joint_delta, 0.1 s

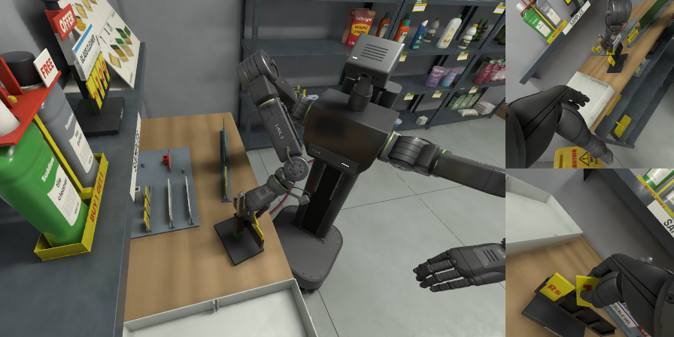R joints 135 12 -133 113 78 -71 123, 520 -86 996, 14 -11 -98, 87 -46 18, 0, tips 13 31 104, 20 43 105, 5 44 105, -9 36 47, -18 35 42. L joints 138 68 -114 88 128 -81 -36, 482 341 1147, 1 0 -100, -55 84 0, 81, tips 13 10 103, 18 -89 104, 3 -90 105, -11 -90 102, -24 -88 86. Torso joints 661. Base. Camera 885 118 1609, -61 -37 -70, -58 81 7

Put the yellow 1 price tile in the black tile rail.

R523514518551495503543500t502511496i498494498m500494497r500499500l500500500 L501501500501500500501500 B500500500
